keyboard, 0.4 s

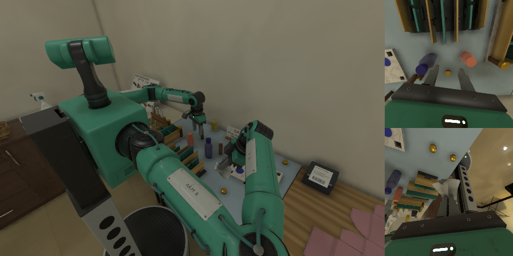R 87 528 494, -53 84 13, -14 6 -99, 3. L -4 606 857, -1 100 0, -54 -1 84, 50. Base. Camera 772, -3 56 83, 100 6 0

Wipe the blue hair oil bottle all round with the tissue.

L> d51 r11 s47 l1
